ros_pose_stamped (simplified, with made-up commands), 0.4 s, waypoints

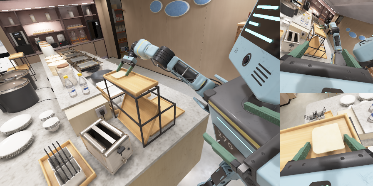R 501 -617 1282, 67 39 -63, 50 -87 -1, 110. L 276 101 1401, 19 -98 -7, -91 -20 35, 110. Camera 485 288 1639, -8 -85 -52, -98 17 -12
right_pose: {position: {x: 0.5014, y: -0.6166, z: 1.2824}, orientation: {x: -0.873, y: -0.231, z: -0.414, w: 0.115}}
right_gripper: {position: 0.1100}
left_pose: {position: {x: 0.2757, y: 0.1006, z: 1.4013}, orientation: {x: 0.638, y: -0.357, z: 0.439, w: 0.522}}
left_gripper: {position: 0.1100}

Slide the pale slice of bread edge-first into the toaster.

right_pose: {position: {x: 0.5019, y: -0.6163, z: 1.2823}, orientation: {x: -0.873, y: -0.230, z: -0.415, w: 0.115}}
left_pose: {position: {x: 0.2757, y: 0.1003, z: 1.4013}, orientation: {x: 0.638, y: -0.357, z: 0.439, w: 0.522}}
